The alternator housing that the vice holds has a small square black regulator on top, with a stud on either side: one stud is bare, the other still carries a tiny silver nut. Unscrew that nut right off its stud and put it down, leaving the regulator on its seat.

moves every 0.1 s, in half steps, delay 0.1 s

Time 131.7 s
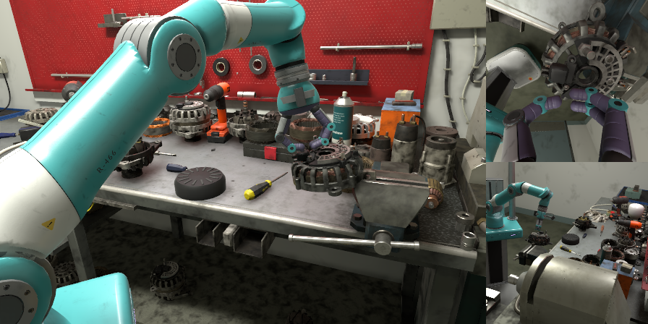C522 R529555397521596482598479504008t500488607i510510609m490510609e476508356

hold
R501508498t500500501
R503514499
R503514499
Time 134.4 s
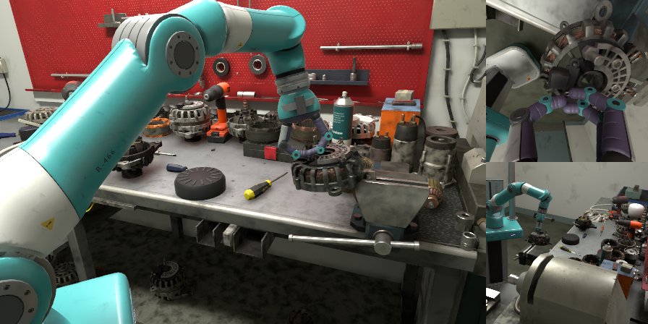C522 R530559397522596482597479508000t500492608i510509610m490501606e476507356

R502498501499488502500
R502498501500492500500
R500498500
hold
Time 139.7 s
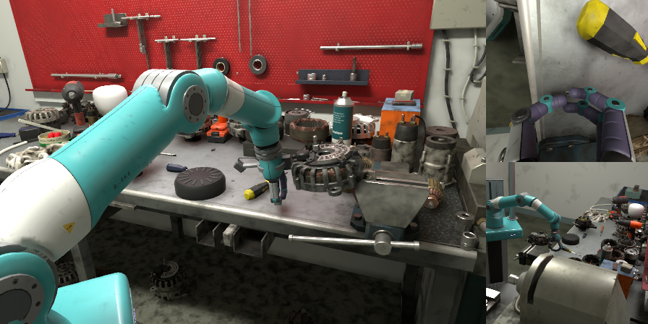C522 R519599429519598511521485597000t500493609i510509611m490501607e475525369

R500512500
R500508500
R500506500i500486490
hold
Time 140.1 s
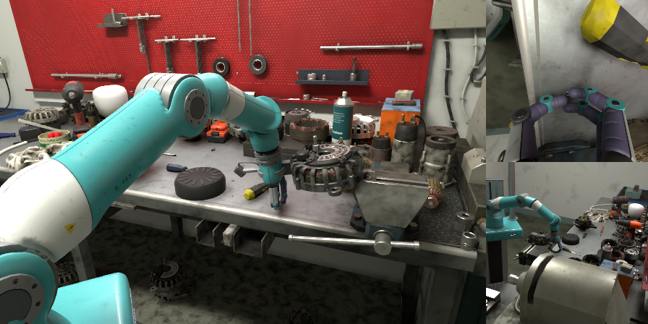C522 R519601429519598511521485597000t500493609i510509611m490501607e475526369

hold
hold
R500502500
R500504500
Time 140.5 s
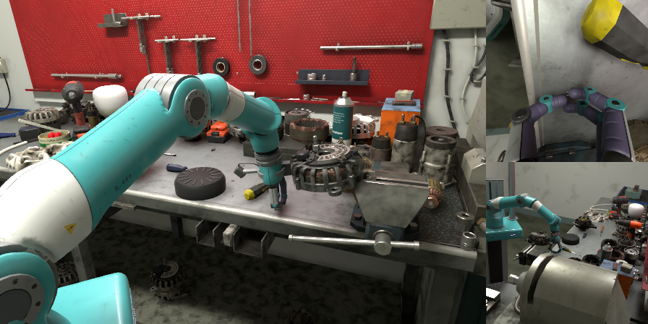C522 R518601429519598511521485597000t500493610i510509610m490501607e475526369

R500504500
R500504500
hold
hold
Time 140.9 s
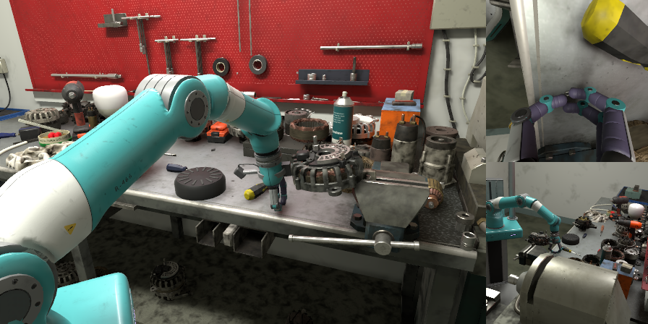C522 R518602429519597511521485597000t500493609i510509610m490501607e475526369

Rt500505497i500492495m500499499
R500502500t500500501i500499500m500499500
Rt500498500i500501500m500502500
Rt500497500i500503500m500503500
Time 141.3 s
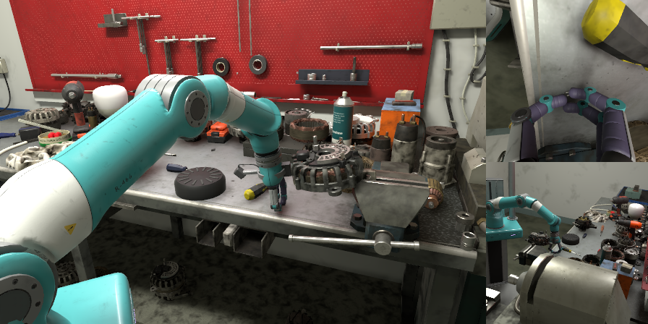C522 R518602429519598511521485597000t500492610i510509611m490501607e475526369

Rt500495500i500505500m500505500
Rt500491500i500508500m500511501
Rt500490500i500505499m500511502
R501496498t500491499i500502499m500509502
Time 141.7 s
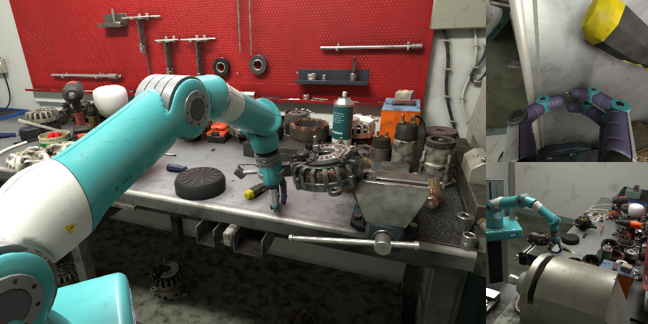C522 R518602429519598511521485597012t500486609i510515610m490509608e475526369

R501490498
R500480500t500499499m500503501
R496466499t500502500
R491450495503500497500t500503500
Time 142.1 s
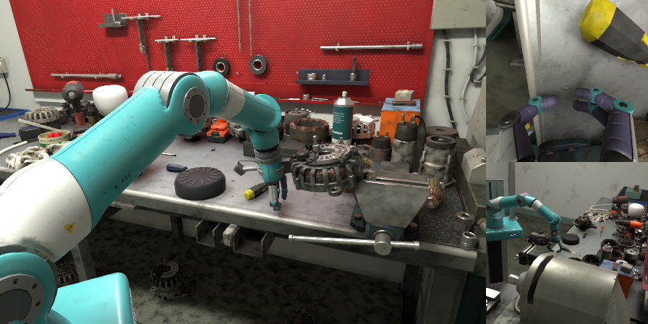C522 R518597429519597511521485597019t500481608i510515610m490514609e475523369

R484434490511500493500
R475426487516500491500
R468424484514500490500
R462430482514500490500
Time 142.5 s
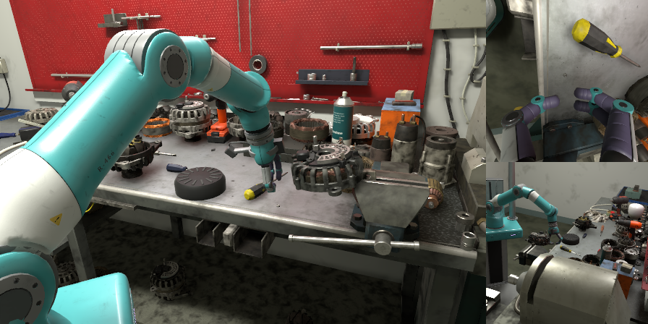C522 R513582427525594521519474595017t500483608i510515610m490515609e468507361

R462442482512500492500
R469460486508500495500
R485484494
hold
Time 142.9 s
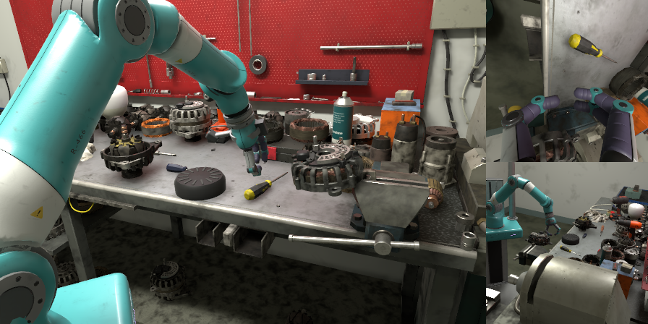C522 R507573424530592527518467593017t500484608i510515610m490515609e462497354

hold
R500500500500500500500
hold
hold
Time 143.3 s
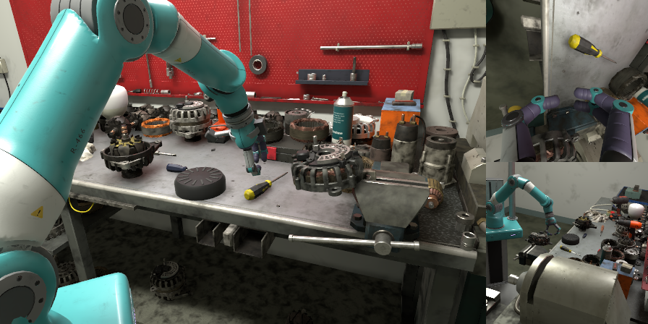C522 R507573424530592527518467593017t500484608i510515610m490515609e462497354

hold
hold
hold
hold
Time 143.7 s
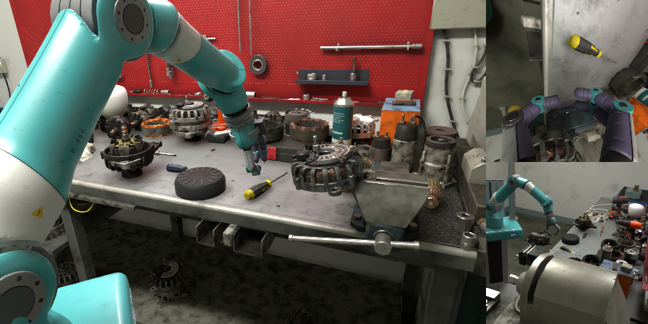C522 R507573424530592527518467593017t500484608i510515610m490515609e462497354

hold
hold
hold
hold
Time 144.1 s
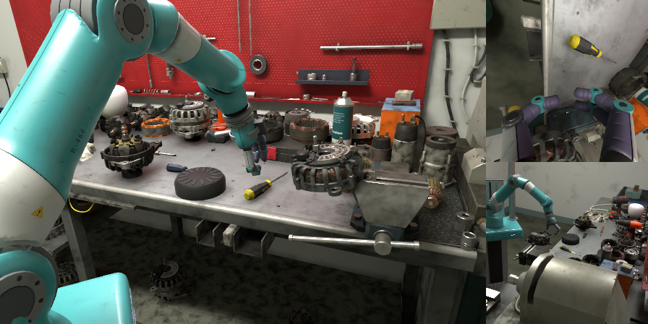C522 R507573424530592527518467593017t500484608i510515610m490515609e462497354

done
